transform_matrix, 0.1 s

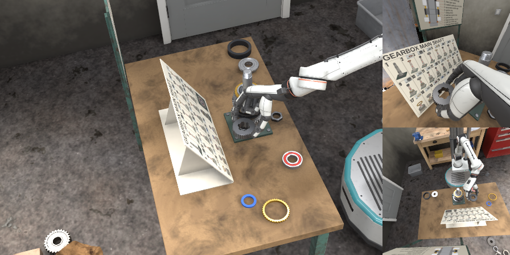R 817 104 166, 49 29 -82, 51 -86 0, 47, tips 20 20 177, 20 113 178, 9 64 89, -14 60 79, -31 60 72. Camera 1065 1255 1510, -4 -66 -75, -98 15 -9
matrix: 0.706 0.511 0.491 0.817 0.420 -0.860 0.291 0.104 0.571 0.001 -0.821 0.166; gripper: 0.047; thumb: 0.020 0.020 0.177; index: 0.020 0.113 0.178; middle: 0.009 0.064 0.089; ring: -0.014 0.060 0.079; little: -0.031 0.060 0.072

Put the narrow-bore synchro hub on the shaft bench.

matrix: 0.713 0.496 0.495 0.821 0.408 -0.868 0.282 0.116 0.570 0.001 -0.822 0.117; gripper: 0.032; thumb: 0.024 0.056 0.170; index: 0.025 0.075 0.170
